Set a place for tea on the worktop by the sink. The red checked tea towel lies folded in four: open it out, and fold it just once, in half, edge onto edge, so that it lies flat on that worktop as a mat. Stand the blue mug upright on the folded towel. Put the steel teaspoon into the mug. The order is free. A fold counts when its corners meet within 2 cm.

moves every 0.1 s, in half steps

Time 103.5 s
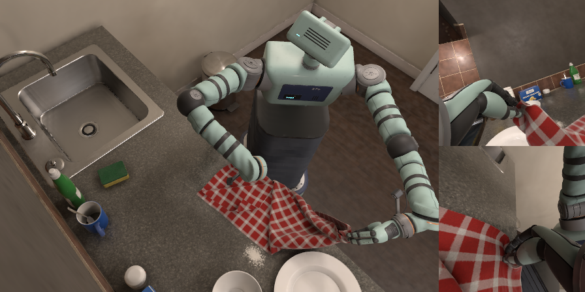C558 R527782399508600502475500597000t512535605i517549606m504539605e483719425 L598731321427568507557555561000t512468606i518456606m504457608e656739399

Ri500493500
Ri500493500
Rt500505499i500496499
R500502500t501511496i500494497m500496498
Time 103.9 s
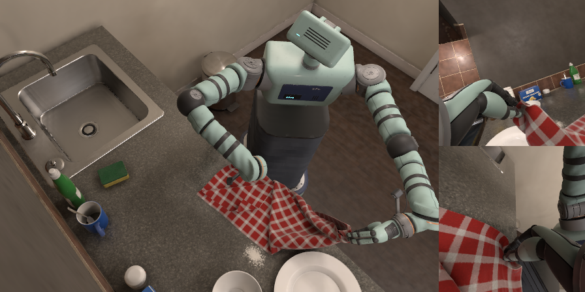C558 R527782399508600502475500597000t513537605i518545606m503540606e483719425 L598731321427568507557555561000t512468606i518456606m504457608e656739398

Rt501516494i500492496m500495497
Rt501518493i499491496m501494497
hold
hold
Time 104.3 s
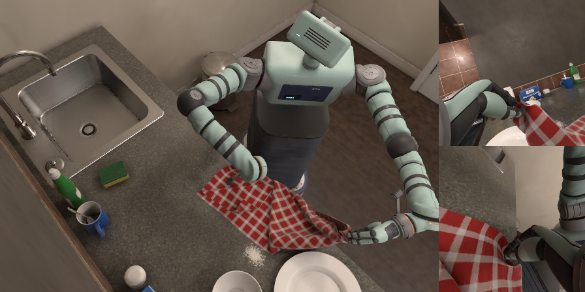C558 R527782399508600502475500597000t512540604i518544605m504539605e483719425 L598731321427568507557555561000t512468606i518456606m504457608e656739398

hold
Rt502516494
R500494502t502515494
R502478502t501504498i500500499m499503500
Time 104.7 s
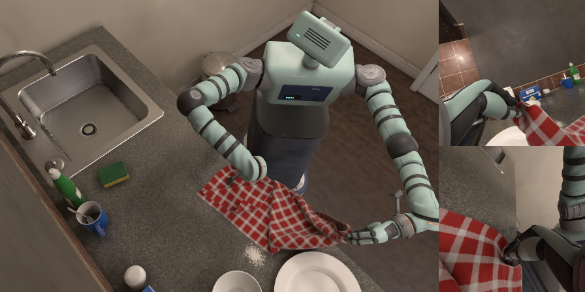C558 R527781399508600502475500597000t513540605i517545606m505539605e483719426 L598731321427568507557554561000t512468606i518456606m504457608e656739398

R502464498t500484501i501514500m498520501
R504460486502500500500t500475501i500518500m500525501
R507462476504498502500t500471500i500520500m500527501
R507470472504498504500m500515499
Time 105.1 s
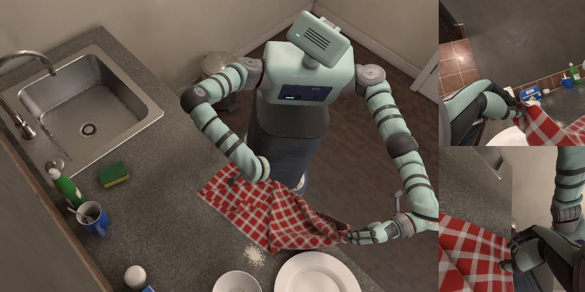C558 R528773395507600504474498597035t513517606i518564606m504564607e486714425 L598731321427568507557555561000t512468606i518456606m504457608e656739398

R507478474504500504500
R504488488
hold
hold
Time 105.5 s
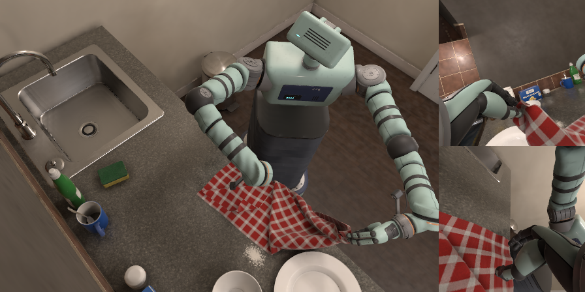C558 R528771392506600506474496597045t513510604i518568606m503568605e490713423 L598731321427568507557554561000t512468606i518456606m504457608e656739398

hold
R501508518
R501520536498500500500
R499524542
